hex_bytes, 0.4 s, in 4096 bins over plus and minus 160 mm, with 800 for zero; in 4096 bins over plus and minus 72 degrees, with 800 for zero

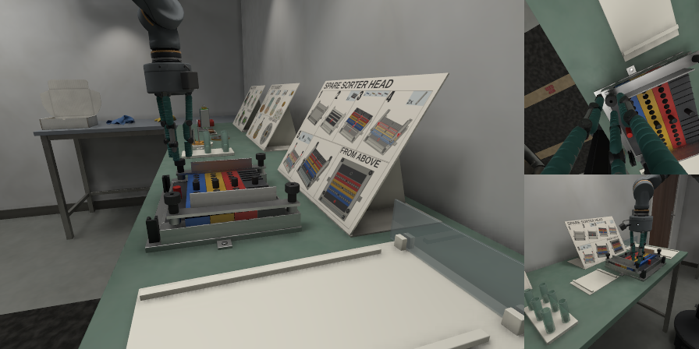R -203 143 653, 1 100 1, 86 -1 51, 31. Base. Camera 248, -1 30 96, 100 2 0

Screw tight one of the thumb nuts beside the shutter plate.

80A80181F7FC8002FBC1E800800800
